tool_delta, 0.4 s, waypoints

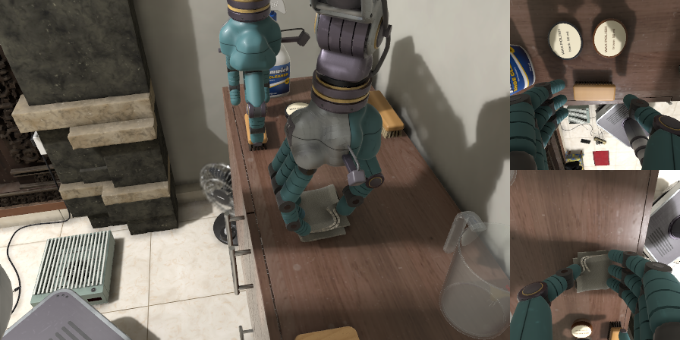R 102 576 528, -4 100 -1, -99 -4 -16, 61, tips 0 -47 232, 37 41 235, 0 42 235, -37 41 235. L -24 556 812, -1 100 0, 10 0 -99, 131, tips 0 81 232, 37 -78 235, 0 -78 235, -37 -78 234. Camera 631, -2 67 74, 100 4 0

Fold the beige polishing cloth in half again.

R499494499500500500484t500510500i500490500m500492500r500490500 L500500500500500500501t500501500i500500500m500500500r500500500
